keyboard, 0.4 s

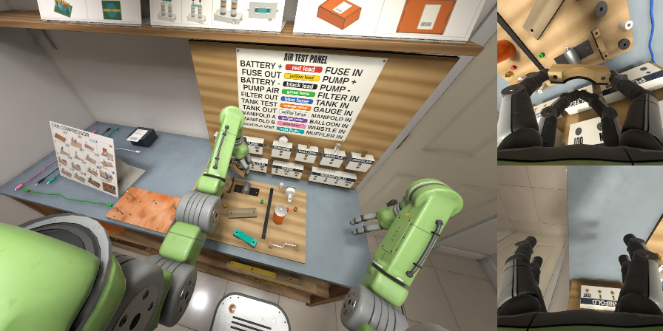R 452 606 240, 8 99 9, -99 6 15, 126, tips 18 -74 147, 18 74 147, -18 74 147, -18 -74 147. L -35 570 513, 9 99 6, -74 2 68, 81, tips 18 47 147, 18 -50 147, -18 -6 146, -18 5 147. Base. Camera 755, 0 74 67, 100 0 0

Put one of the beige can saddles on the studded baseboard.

L> a101 r4 w30 q21 x15
